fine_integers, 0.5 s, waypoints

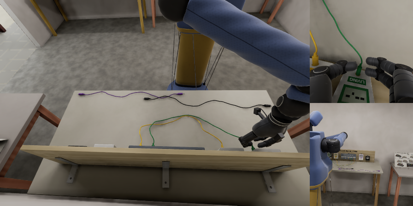R 872 195 935, 12 2 -99, -30 96 -2, 19, tips 0 -22 158, 15 20 160, -15 20 160. Camera 1126 -165 1570, -55 -13 -83, -14 99 -6
87233,19549,93506,-4528,29812,11,1917,0,-2154,15846,1517,2022,16036,-1517,2004,16003

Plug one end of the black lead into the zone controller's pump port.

80393,20826,95917,-7561,27096,1183,1862,0,-2141,15851,1517,1994,16089,-1517,1964,15967
